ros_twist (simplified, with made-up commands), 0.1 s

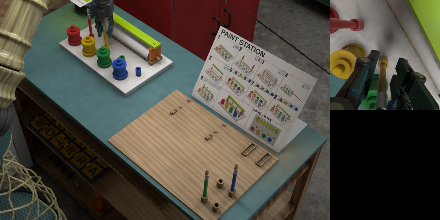R 726 140 128, -1 -1 -100, 69 -72 0, 30. Base. Camera -153 -1259 1407, 44 51 -73, 76 -65 0

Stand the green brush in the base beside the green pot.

twist: {linear: {x: 0.000, y: 0.000, z: 0.000}, angular: {x: 0.00, y: 0.00, z: 0.00}}
gripper: {position: 0.030}
cmd_vel: {linear: {x: 0.000, y: 0.000}, angular: {z: 0.00}}
